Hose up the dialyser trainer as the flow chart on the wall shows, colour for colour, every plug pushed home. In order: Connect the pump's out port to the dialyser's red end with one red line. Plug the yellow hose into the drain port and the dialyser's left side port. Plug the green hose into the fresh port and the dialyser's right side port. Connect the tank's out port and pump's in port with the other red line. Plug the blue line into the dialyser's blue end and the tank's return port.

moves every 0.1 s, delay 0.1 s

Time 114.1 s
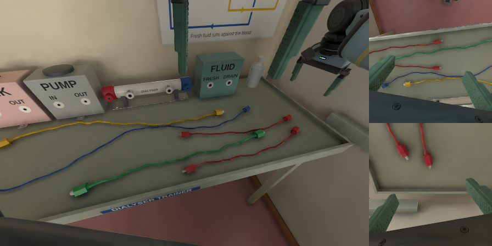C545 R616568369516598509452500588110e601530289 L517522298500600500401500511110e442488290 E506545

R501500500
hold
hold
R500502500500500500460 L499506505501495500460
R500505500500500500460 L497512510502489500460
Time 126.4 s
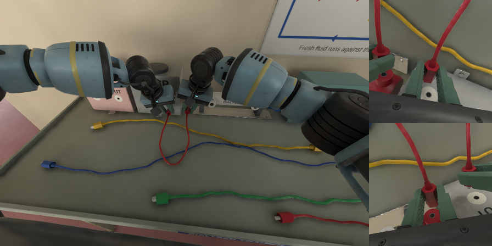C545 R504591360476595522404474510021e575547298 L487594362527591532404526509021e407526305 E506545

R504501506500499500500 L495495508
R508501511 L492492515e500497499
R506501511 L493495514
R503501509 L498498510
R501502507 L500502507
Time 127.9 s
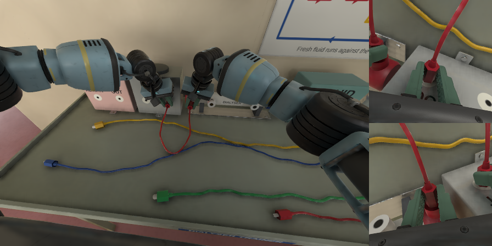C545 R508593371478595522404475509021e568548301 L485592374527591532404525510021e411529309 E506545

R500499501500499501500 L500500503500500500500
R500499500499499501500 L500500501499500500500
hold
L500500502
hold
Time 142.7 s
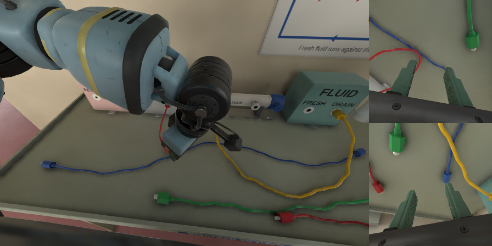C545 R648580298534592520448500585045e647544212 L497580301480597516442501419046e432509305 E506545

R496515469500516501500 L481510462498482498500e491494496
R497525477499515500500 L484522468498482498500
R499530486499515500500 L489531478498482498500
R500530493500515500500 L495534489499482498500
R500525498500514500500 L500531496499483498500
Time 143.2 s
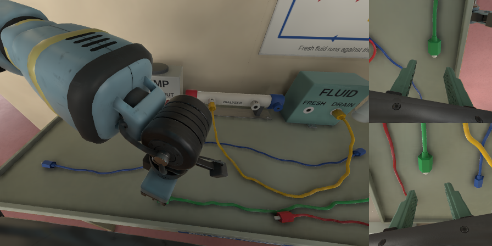C545 R647591285538592510475500597045e646546207 L488590285480598506471500404046e430512306 E506545

R500519499500511500500 L501523499499486498500
R500511499500508500500 L500513500500491499500
L500505500
R500501500
L500500500
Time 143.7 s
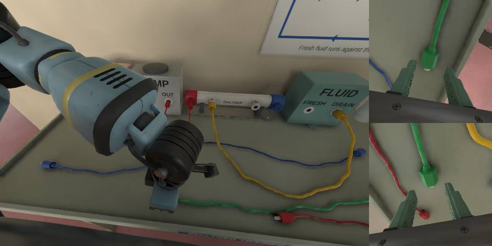C545 R646598285539592504490500600045e646546209 L488599284481598502489500401046e431516307 E506545

hold
R499505500 L500506501
R497515501 L499515502e502506503
R497523501 L499522502e505510504
R498523501500501500500 L500523501
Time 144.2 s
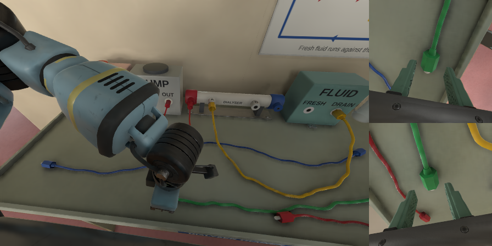C545 R646602285539592504490500599045e646546210 L488603285481598502489500401046e432518308 E506545

R500518499 L500518500
R500509500 L500509500
hold
hold
R500500500500500500460 L500500500500499500460
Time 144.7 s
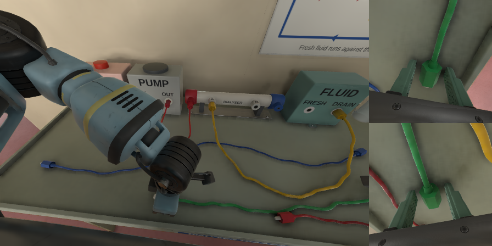C545 R645608285539592504491500600045e646547211 L488609284481598502488500401046e434521309 E506545

R500500500500500500460 L500500500500499500460
R500500500500500500460 L500500500500500500462
hold
hold
hold
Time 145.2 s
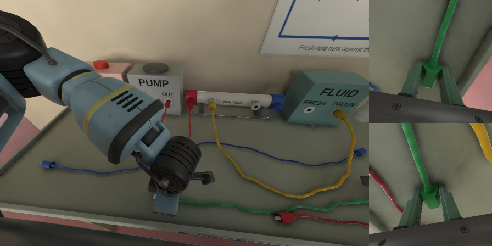C545 R645608285539592504491500600027e646547211 L488609284481598502489500401028e434521309 E506545

R500490500 L500491500
R500479500 L500480500
R500466500 L500469500
R500458500 L500462499
R501453500 L500457500e488475489
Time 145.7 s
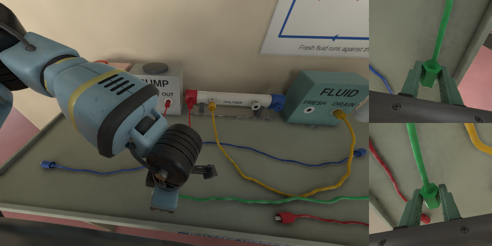C545 R645595285539592504490500600027e646545210 L488597284481598503489500401028e430515307 E506545

R500453500 L500457500e489475488
R497454501 L500457500e489478488
R494456501 L500459501e489481489
R487468500 L500465501e492484490
R483481500 L500473500500500500500e494488492
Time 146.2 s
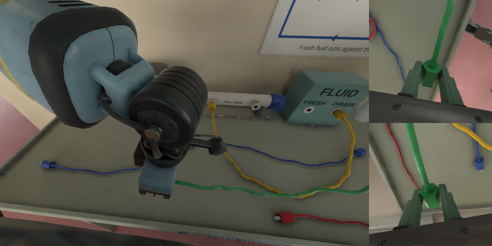C545 R642572285539592504491500600027e647543214 L488575285481598502489500401028e425503300 E506545

R488492500 L500485500e496494496
Le499498499
hold
hold
hold
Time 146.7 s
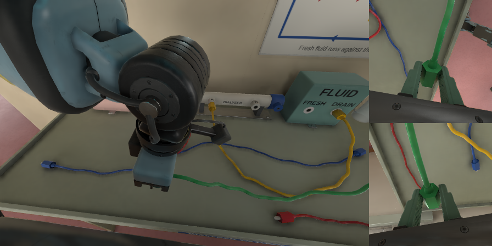C545 R639571285539592504491500600027e647543216 L488571285481598502489500401028e424502299 E506545

hold
B500498497
B501493489
B503486478
B504479467
B505473457
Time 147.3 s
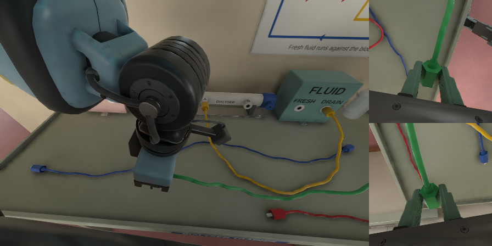C545 R640570285539592504491500600027e647543216 L488571285481598502489500401028e425502299 E507545

R501501500 B506469450
B506467448
B506467447
B505468449
B505471454
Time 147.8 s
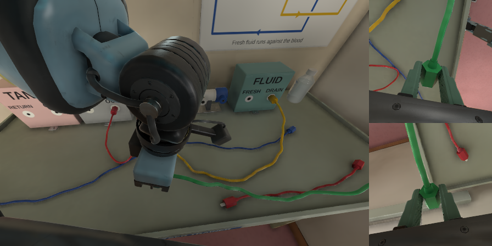C545 R639571285539592504491500600027e646543216 L488571285481598502489500401028e424502299 E506545

L500500499500500499500 B504477463
B503483473
B502490484
hold
hold
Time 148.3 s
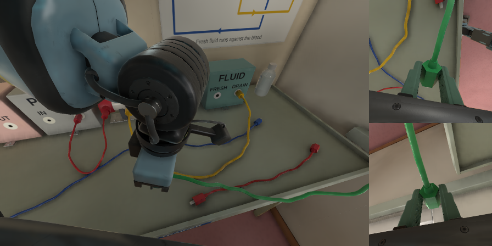C545 R639571285539592504490500600027e646543216 L488571285481598502489500401028e423502299 E506545

hold
hold
hold
R496499506500498500500 L500498504500501500500
R489496513500495500500 L499496510500503500500
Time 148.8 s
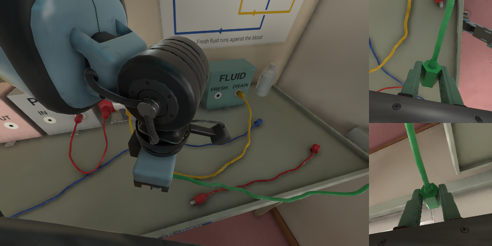C545 R639571286539592504490500599027e646542217 L488571285481598502488500401028e423502300 E506545

R481494521500491500500 L497494517500505500500
R475493527500488500500 L497493521500506500500
R470491533500485500500 L497491526500507500500
R467490537500483500500 L498490529500508500500
R464491539500482500500 L497490530500509500500
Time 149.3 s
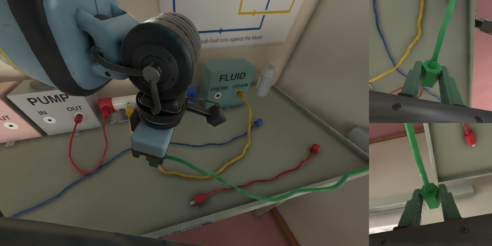C545 R625566301537592513467500594027e644540233 L487567297482598504477500403028e420505300 E506545

R463492539500483500500e488490539 L497491530501509500500e494503500
R463492538500483501500 L499492530501510499500e497502500
R462493537501482501500 L500493530500511500500e498504502
R462495536501482500500 L501495530500511500500e500505503
R462497535500482500500 L502497529500511500500
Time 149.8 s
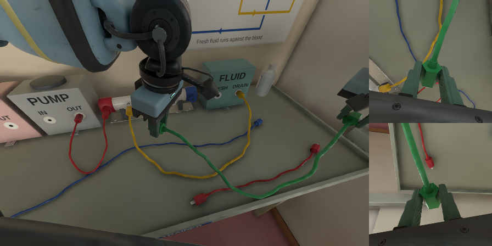C545 R605563322531592524438500578027e637535254 L486563313483598507459500409028e418507301 E506545

R461498534500482500500 L503499529500512500500
R461500532500483500500 L504500528501513499500
R460502531501483500500 L506502528501514499500
R460504531501482501500 L507505527500514500500
R460507530500482501500 L507508527500515500500
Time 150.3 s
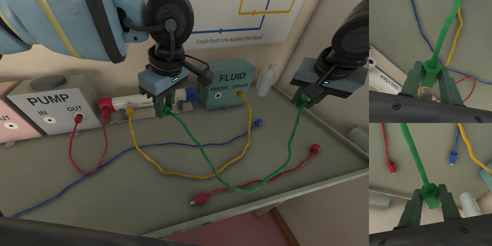C545 R584563339521592533416500554027e625534271 L489564328485598511438500422028e421512304 E506545

R461510529500482500500e477500524 L507510527501515500500
R462512528501483500500e478500521 L507512527501515500500
R463514528501483500500 L507515526500515500500
R465518528500482500500 L507517526500515499500
R467522527500482501500 L507521526500515499500
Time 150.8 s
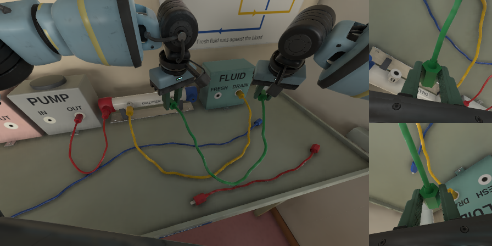C545 R563570355510592538403501523027e612536283 L493571343489598515418500442028e425519308 E506545

R469525527500483501500 L506524526501514500500e507512505
R470528527500483500500 L505527526501514500500
R472531527500482500500 L504529526501514500500
R474532527501483500500 L503529526501513500500
R479530523501485500500e479513510 L502527523500511500500
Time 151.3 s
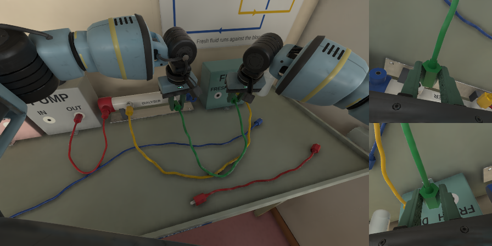C545 R547585369497592538400500491027e599544291 L495585357493598518406500465028e430527310 E506545

R483525518500488500500e481510508 L502523518500509500500
R488518513500491501500e485508506 L501517513501506500500
R492514509500494500500 L500513509501504500500
R497505505501497500500 L501505505
R499502501500499500500 L500502501500501500500
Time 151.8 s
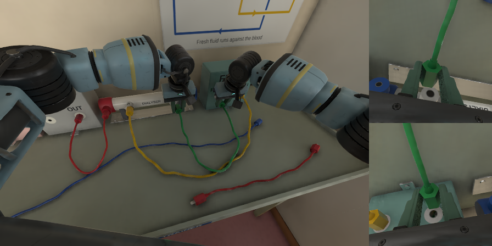C545 R541595376491592538403500476027e592549294 L496594364495598519403500475028e433533312 E506545

hold
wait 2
R500500500
R501497502 L497499501
R504492505 L492496502
R505491508 L490495504
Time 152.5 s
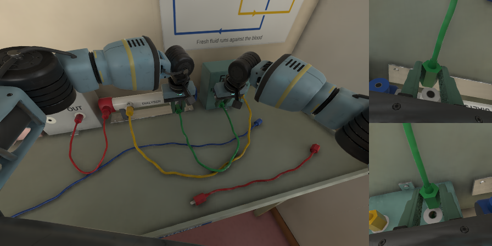C545 R542594377491592537403500476027e591548294 L495594364495598519403500476028e431533312 E506545

R502495508 L493497506
R499500507 L496500507
R498502507 L499502506
R498502509501500500500 L498502508
R497501512502500500500 L497501512502500500500
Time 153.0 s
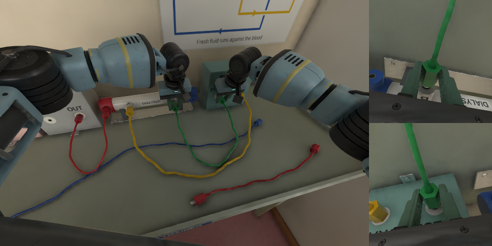C545 R542593381491592537403500476027e588548296 L492593367495598519403500476028e431533312 E506545

R497501515503500501500 L496501515503500501500
R496502520504500501500 L495501519503500501500
R496502520 L495501522504500500500
R497502519504500501500 L496501519
R497502518 L496501519504500500500
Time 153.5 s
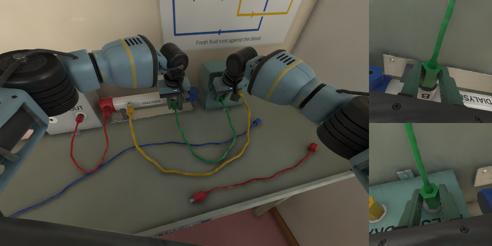C545 R541593386490592538403500475027e583549299 L491594372495598520403499476028e433535314 E506545

hold
R498501513502501500500 L497500515503500500500
R500501505500501500500 L499500507500500499500
R501501502500500500500 L500499503499500499500
R501501501500500500500
